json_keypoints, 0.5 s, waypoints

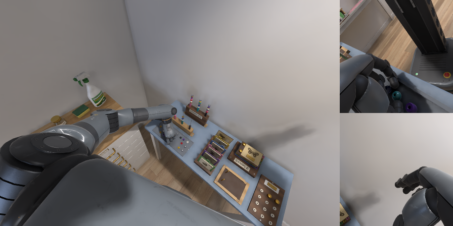R 421 -436 1374, 0 0 -100, 100 0 0, 96, tips 17 -13 122, 29 106 123, 6 107 125, -18 107 121. L 447 174 803, 1 0 -100, 74 67 0, 10, tips 17 -28 107, 26 -65 109, 6 -44 75, -13 -40 66. Base. Head 22 53. Camera 119 27 1572, 56 23 -80, 37 -93 0
{"right": {"points": [421.0, -435.9, 1494.4, 362.9, -435.9, 1374.4, 478.9, -435.7, 1374.4], "thumb": [16.8, -12.7, 121.9], "index": [29.1, 106.0, 123.5], "middle": [5.6, 107.0, 124.6], "ring": [-18.0, 106.8, 121.1]}, "left": {"points": [446.0, 174.1, 923.0, 458.2, 183.7, 803.0, 435.9, 163.5, 802.9], "thumb": [17.4, -27.9, 107.5], "index": [25.6, -65.3, 108.7], "middle": [5.6, -43.7, 74.7], "ring": [-13.1, -40.4, 66.4]}, "base": [0.0, 0.0, 0.000], "head": [0.382, 0.922]}

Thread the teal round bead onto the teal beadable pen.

{"right": {"points": [421.6, -435.8, 1494.4, 363.5, -435.7, 1374.5, 479.5, -435.6, 1374.4]}, "left": {"points": [445.6, 174.6, 921.1, 454.6, 181.4, 801.1, 439.0, 167.2, 801.0], "thumb": [17.2, -32.7, 107.5], "index": [25.3, -56.4, 108.8], "middle": [5.6, -43.7, 74.8], "ring": [-13.2, -40.4, 66.6]}}
